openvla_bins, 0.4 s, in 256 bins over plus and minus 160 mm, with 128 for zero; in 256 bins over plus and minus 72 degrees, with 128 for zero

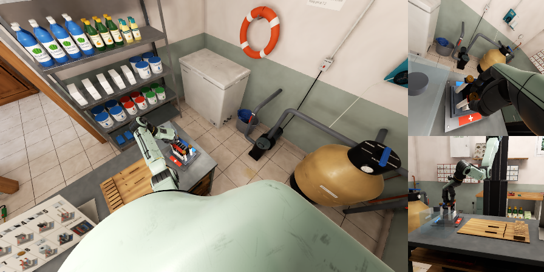R -230 37 929, 0 58 81, 97 -20 15, 16, tips 19 38 149, 31 75 150, 7 71 149, -13 51 67. Base. Camera 940, 0 -58 -82

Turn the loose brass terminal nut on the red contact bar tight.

128 128 128 129 105 96 48 127 125 128 128 131 128 128 131 128 128 128 128 128 128 128
